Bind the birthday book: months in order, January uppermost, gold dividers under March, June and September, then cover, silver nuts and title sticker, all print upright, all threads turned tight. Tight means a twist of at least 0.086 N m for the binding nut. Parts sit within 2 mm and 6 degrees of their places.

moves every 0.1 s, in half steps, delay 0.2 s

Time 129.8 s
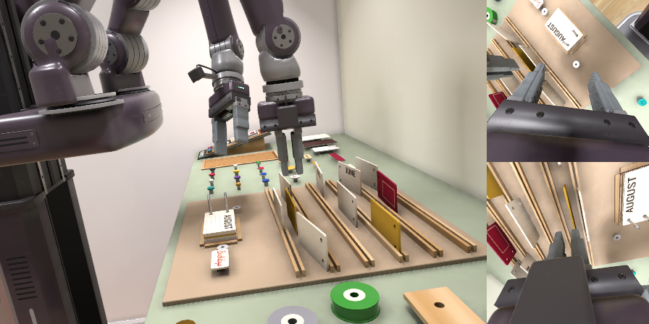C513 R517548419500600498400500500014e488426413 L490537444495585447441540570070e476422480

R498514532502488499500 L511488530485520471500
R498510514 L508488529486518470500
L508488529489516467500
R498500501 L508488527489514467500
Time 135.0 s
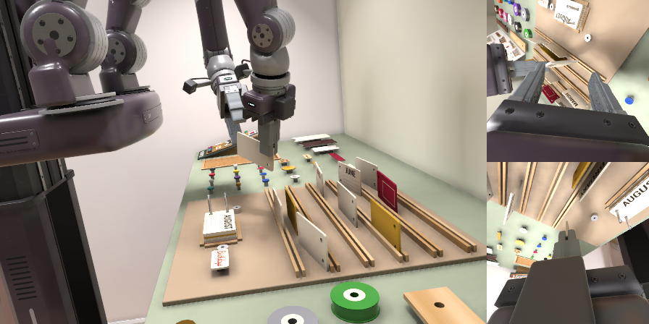C513 R507540434489593535432518429002e482425410 L495532456515571431486571569070e475423497

R485496504520472487500
R485496504520472484500
R485496504520472484500
R487496503520474484500
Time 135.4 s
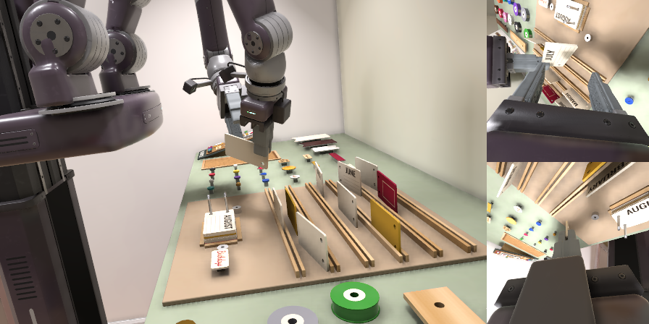C513 R505540435488588545449534421002e481426408 L495532456515571431486571569070e475423497

R487498503521474481500 L499500498500502500500
R487496503521476478500 L495502491500504500500
R485496504519478479500 L488504482500506500500
R487496503518478478500 L481508467500510500500
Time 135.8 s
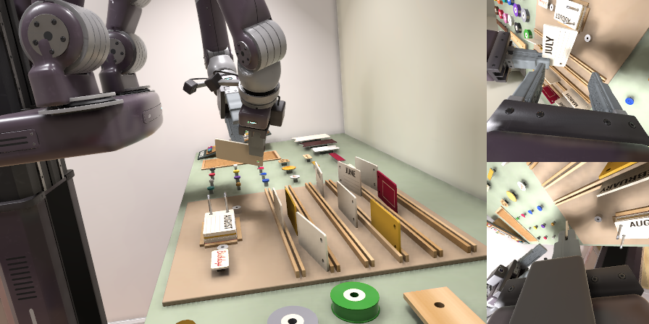C513 R502539436490582557471552420002e480429404 L495533456514571431486571569070e476423497

R487496503518478475500 L475512453499512498500
R488496502517482476500 L474512452499514498500
R491496502513486482500 L478510459500512500500
R494498502508490488500 L484508474498508501500
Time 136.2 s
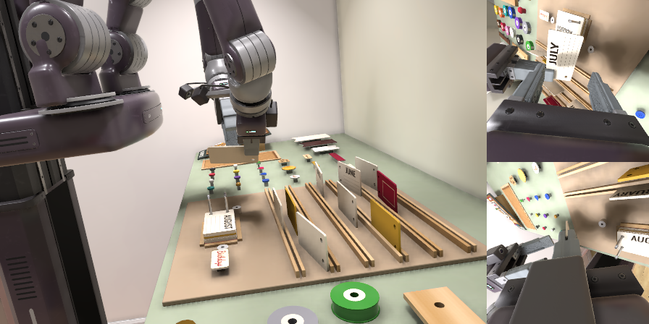C513 R500539436494574567495567426002e478431400 L491535447509571430492571570070e476425491

R494498502502496493500 L490502487
L495498497500502500500
hold
hold
